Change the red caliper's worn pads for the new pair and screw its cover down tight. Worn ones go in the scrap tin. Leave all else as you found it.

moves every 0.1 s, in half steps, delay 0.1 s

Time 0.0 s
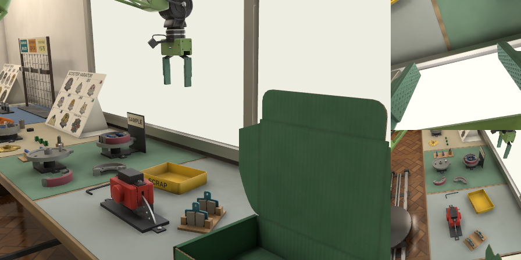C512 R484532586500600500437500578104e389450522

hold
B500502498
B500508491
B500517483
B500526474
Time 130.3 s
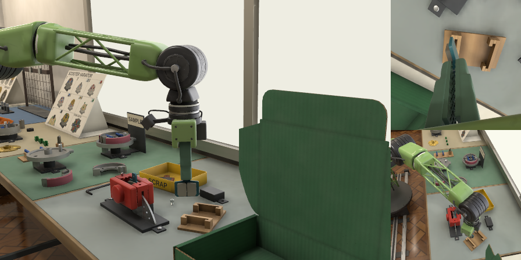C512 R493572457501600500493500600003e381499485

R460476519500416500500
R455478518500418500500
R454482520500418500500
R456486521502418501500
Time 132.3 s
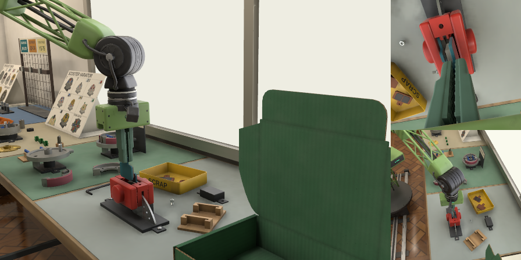C512 R460567472500600500422500437003e356460495

hold
R502502501
R502506501499500497500
R500510500
R500510500
R500510500
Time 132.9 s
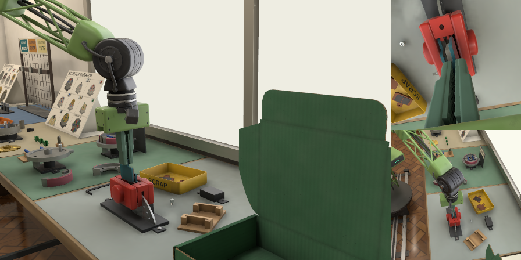C512 R460569472501600500422501437003e356460495

R500512500
R500512500
R502514501
R500512500
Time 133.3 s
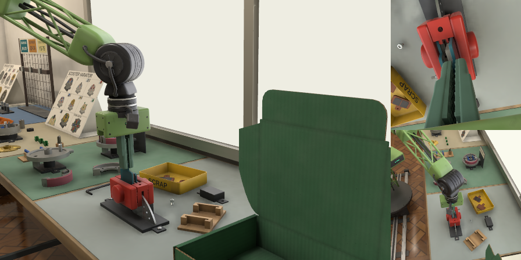C512 R460571472501600500422500437003e356460495

R500510500
R500512500
R500510500
R500510500
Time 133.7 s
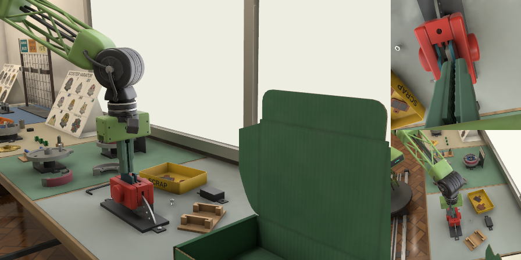C512 R460574472501600500422500437003e357461495

R500510500
R500512500
R500512500
R500510500
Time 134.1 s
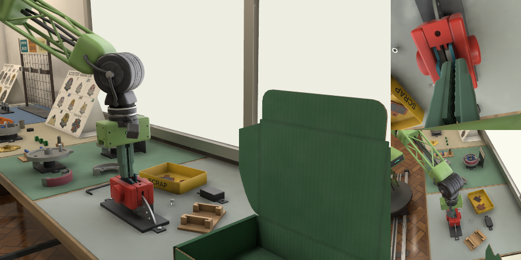C512 R460576472501600500422501437003e358462494

R500510500
R500510500
hold
hold
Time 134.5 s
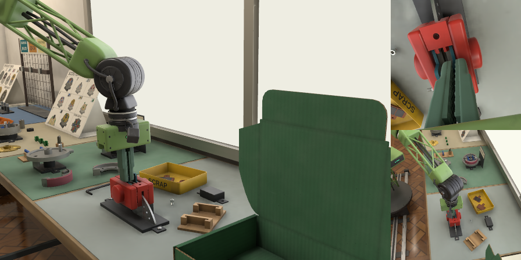C512 R460579472501600500422501437003e358463494

R500500500500500500510
R500500500500500500505
hold
R500502500
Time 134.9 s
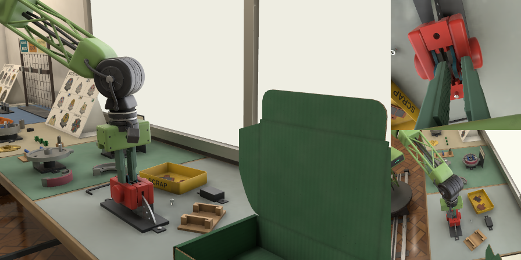C512 R460578472501600500422501437012e359463494

hold
hold
R500494500
R500488500
R502476501
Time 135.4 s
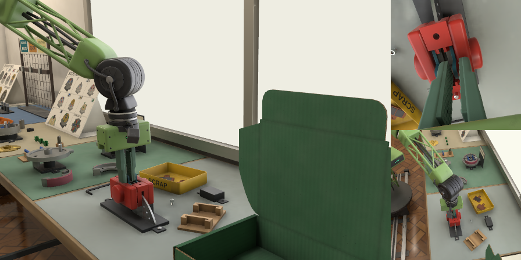C512 R460578472501600500422501437011e358463494

R505466503498500499500
R518466508495502497500
R536476513489502496507
R561496523479502493500
